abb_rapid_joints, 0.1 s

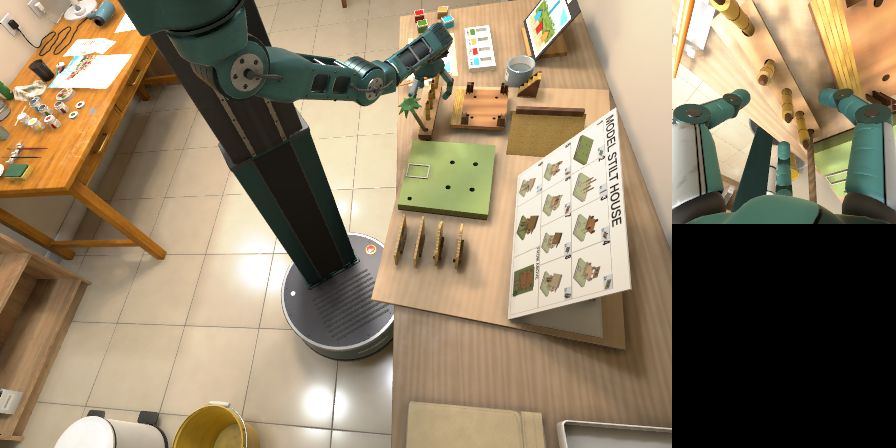R joints -105 43 43 37 -70 110, -121 518 93, 0 0 -100, 97 -23 0, 89, tips 0 -53 153, 46 27 152, -46 26 152. Torso joints 765. Base. Camera 715 -32 975, -55 8 -83, 45 87 -20
MoveAbsJ [-104.9,43.4,43.0,37.1,-69.6,110.0], vmax, fine, tool0;
g_MoveTo 89.3;
Set_thumb [0.0,-52.8,152.8];
Set_index [46.2,26.7,152.4];
Set_middle [-45.6,26.4,152.4];
Set_torso [764.7];
Set_base [0.0,0.0,0.0];

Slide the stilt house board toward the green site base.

MoveAbsJ [-104.8,43.3,44.2,36.9,-70.5,110.7], vmax, fine, tool0;
g_MoveTo 89.1;
Set_thumb [0.0,-52.5,152.7];
Set_index [46.2,26.8,152.3];
Set_middle [-45.4,26.3,152.1];
Set_torso [737.8];
Set_base [-0.1,0.0,0.0];
